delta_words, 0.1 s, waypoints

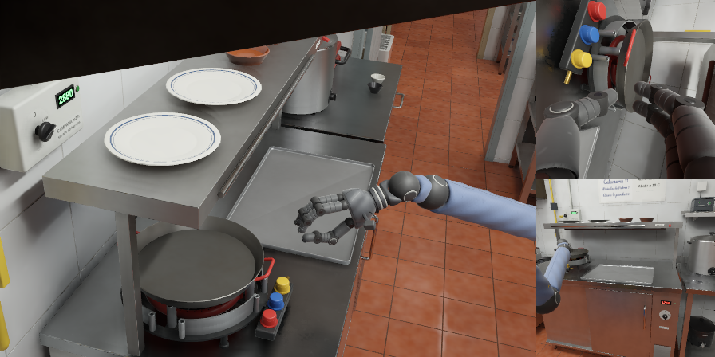R 145 867 1211, -89 41 -20, -40 -91 -10, 22, tips 0 -23 177, 15 21 178, -15 22 178. Base. Camera 1070, 3 51 86, 100 -5 0

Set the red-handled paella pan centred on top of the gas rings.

done
